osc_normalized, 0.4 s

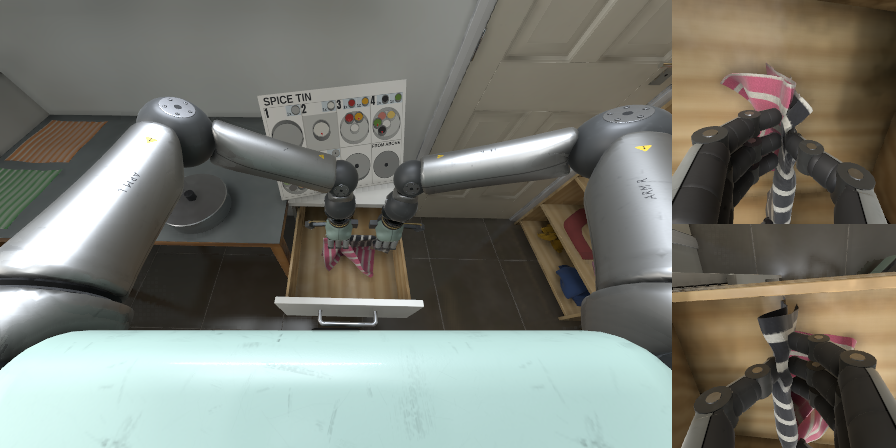R 474 -152 716, 15 0 -99, -99 2 -15, 0, tips 0 -9 144, 23 12 147, 0 9 146, -23 12 147. L 477 -9 714, 13 1 -99, 99 -3 13, 1, tips 0 9 144, 23 -11 147, 0 -9 146, -23 -11 146. Base. Head 0 58. Camera 124 -1 1372, 53 0 -85, 0 -100 0

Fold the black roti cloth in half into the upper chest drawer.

[-0.080, 0.048, -0.068, 0.000, 0.000, 0.000, 1.00, 0.000, 0.000, 0.000, 0.000, 0.000, 0.000, 0.000, 0.000, 0.000, 0.000, 0.000, 0.000, -0.076, 0.049, -0.068, 0.000, 0.000, 0.000, 1.00, 0.000, 0.000, 0.000, 0.000, 0.000, 0.000, 0.000, 0.000, 0.000, 0.000, 0.000, 0.000, 0.000, 0.000, 0.000, 0.000, 0.000]
